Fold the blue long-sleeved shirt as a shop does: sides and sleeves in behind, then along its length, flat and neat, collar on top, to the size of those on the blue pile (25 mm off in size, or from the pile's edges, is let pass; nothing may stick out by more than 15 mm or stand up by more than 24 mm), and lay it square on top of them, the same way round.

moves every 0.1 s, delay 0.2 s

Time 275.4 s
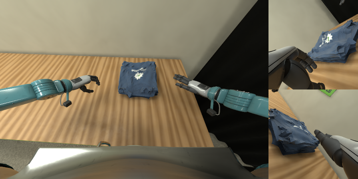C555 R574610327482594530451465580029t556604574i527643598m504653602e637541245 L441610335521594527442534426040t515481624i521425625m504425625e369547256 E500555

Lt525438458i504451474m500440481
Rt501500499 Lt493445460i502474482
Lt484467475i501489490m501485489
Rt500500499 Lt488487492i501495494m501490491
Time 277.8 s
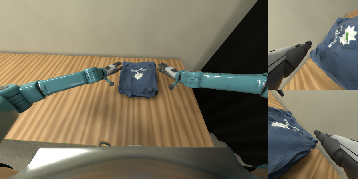C555 R552614358492596527476471593030t557604575i527643597m504653602e618547284 L469617365509596528471529409028t555396574i527357596m504350606e397566289 E500555

R483507523500504500500 L517507520500496501500
R485508522500505500500t501500500 L515506519500495500500
R488508521500505500500 L512507518500495500500
R491508520500504500500 L509508517500496500500
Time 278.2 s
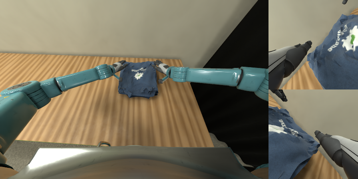C555 R545617369494596527482472594029t555604575i527643597m504653602e608550293 L477620374507596527476528407027t555396574i527357596m504351607e409569295 E500555

R494508517500504500500 L507508515500496500500
R497509514501503500500t501500500e486504507 L504508513
R499509513 L502509511501499500500
R500510512t499500500 L500510510
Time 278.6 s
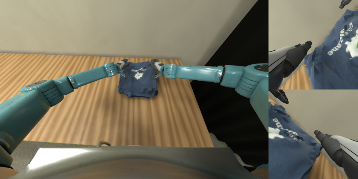C555 R541621378496596527489473596030t556604575i527643597m504653602e598554299 L481624382505596527483528405028t555396574i527357596m504350606e420571299 E500555

R501511510t497501500 L500511509
R501512510501500500500 L501512508
R501512509t499501500 L501512508501500500500
R500511508501500500500t501500500 L501511507
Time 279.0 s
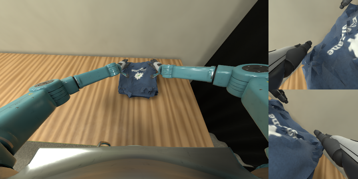C555 R541625382497596527489472595030t556604574i527643597m504653602e595555301 L481627386505596528483528406028t555396574i527357596m504350606e424572300 E500555

R501511508 L500509507m500501500
R500510508t501500500 L500508507m500497496
R501509509t501499500 L500508507
R501508508t499500500 L501507507
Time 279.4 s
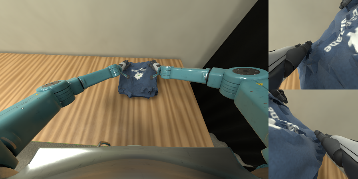C555 R541630386497596528489471595029t555604574i527643597m504653602e591559301 L482632389505596528483529406027t555396574i527357596m504351607e428574300 E500555

R500507507t497501500 L501506506
R500506506t494502500 L500505505
R500505505t498501500 L500504504
R501504504t502499500 L500503503
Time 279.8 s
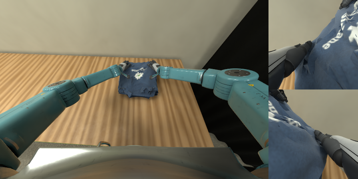C555 R542634389497596529489471595030t555604574i527644597m504653602e587561302 L482635392505596528483529406028t555396574i527357596m504350607e433574300 E500555

R500504502 L501501503
R500503501 L500501502
hold
hold
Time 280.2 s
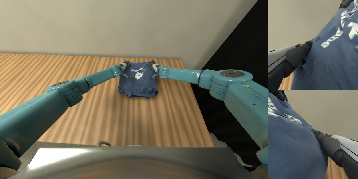C555 R542635391497596529489471595029t554604574i527644597m504653602e585563302 L482636394505596529483529406028t555396574i527357596m504350606e435574301 E500555

hold
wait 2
R500501501 L500502500501499500500
R500502501501500500500 L500503500
R500503501 L500505500501500500500
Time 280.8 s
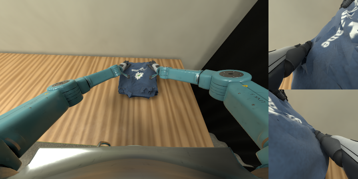C555 R542636391497596529489471595030t555604574i527644597m504653602e585563302 L482637394505596529483529406028t555396574i527357596m504350606e436574301 E500555

R500504501 L500506501502500500500
R500503502501500500500 L501506501502500499500
R500503502i500499500 L501504501502500499500m500496495
R500503501 L500503502m500500499
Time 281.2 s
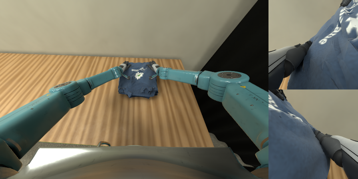C555 R542637392497595530489470595030t555604574i527644597m504653602e584564302 L482639394505595531484532406028t555396574i527357596m504350606e437575300 E500555

R500503501 L500502503m500496494
R500502502501500500500 L500501503m500499497
R500502502i500500501 L501501503501499500500m500495491
L502501504m500498495
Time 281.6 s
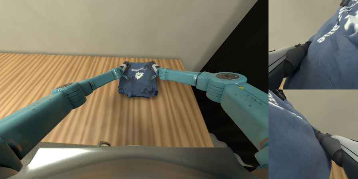C555 R542638392496595531489468594030t555604574i527643596m504653602e583566302 L482640395506594533484533407028t555396574i527357596m504349606e439576300 E500555

R499501501m501500500 L502501504m500497495
R499501502500500500500 L501500505m500499500
Ri500499501 L501500505
R500501501500500500500 L501500504m500501502
